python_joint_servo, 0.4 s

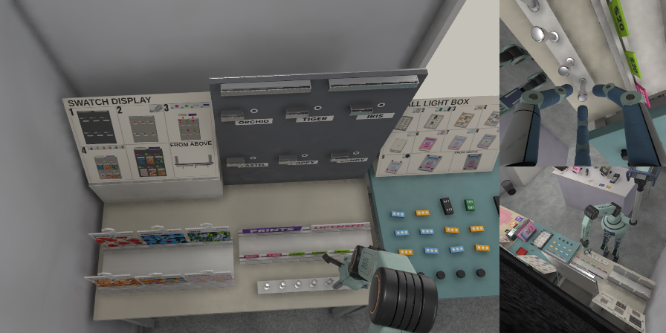R joints 15 44 114 5 18 41, 416 -119 76, -1 0 -100, 50 -87 -1, 35, tips 0 -26 147, 22 13 146, -22 13 147. Torso joints 309. Base. Camera 207 200 1425, 41 -2 -91, -5 -100 0
arm.servo_j([0.266, 0.772, 1.981, 0.079, 0.309, 0.708])
arm.gripper.move(0.035)
arm.move_thumb(0.000, -0.026, 0.147)
arm.move_index(0.022, 0.013, 0.146)
arm.move_middle(-0.022, 0.013, 0.147)
torso.move(0.309)
base.move(0.000, 0.000, 0.000)

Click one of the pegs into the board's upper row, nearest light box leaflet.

arm.servo_j([0.266, 0.780, 1.979, 0.081, 0.302, 0.705])
arm.gripper.move(0.029)
arm.move_thumb(0.000, -0.020, 0.147)
arm.move_index(0.018, 0.010, 0.147)
arm.move_middle(-0.016, 0.010, 0.147)
